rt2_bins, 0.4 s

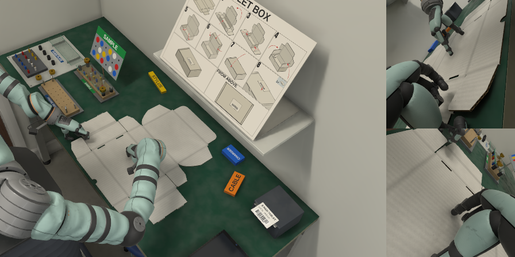R 448 -22 12, 0 1 -100, 8 100 1, 55, tips 12 -7 104, 12 84 105, 5 37 54. L 346 179 14, 19 -23 -96, -64 71 -29, 28, tips 13 -11 90, 13 -67 91, 5 -36 62. Base. Camera 11 -763 1216, 45 47 -76, 77 -63 6

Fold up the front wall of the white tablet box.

0 128 128 128 128 128 128 127 128 125 128 128 131 127 128 128 129 117 86 124 128 128 129 167 128 128 128 128 128 128 128 128 128 128 128 128
